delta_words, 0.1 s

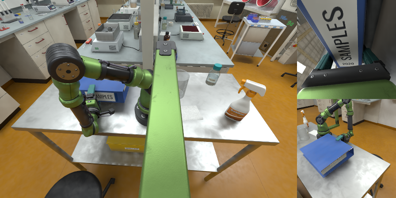R -289 463 492, -19 -1 98, 0 100 1, 83. Camera 548, 0 72 70, 100 0 0

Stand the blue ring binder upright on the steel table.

R left 1 up 9 near 1 tipaway 4 close 10
